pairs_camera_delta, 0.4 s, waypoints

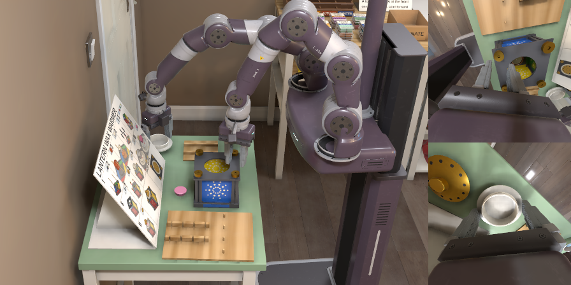R -197 -10 2113, -1 83 56, 67 -41 62, 92. L 65 52 1795, -1 83 56, -93 -21 30, 35. Base. Camera 1213, 1 -83 -56

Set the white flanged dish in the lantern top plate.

R: position x=+1 y=+0 z=-1 rotation rx=+0.0 ry=+0.4 rz=+0.4 grip=-21 | L: position x=+0 y=-3 z=+5 rotation rx=+0.1 ry=+0.1 rz=-0.1 grip=-22 | base forward=+0 left=+0 turn_left=+0.1
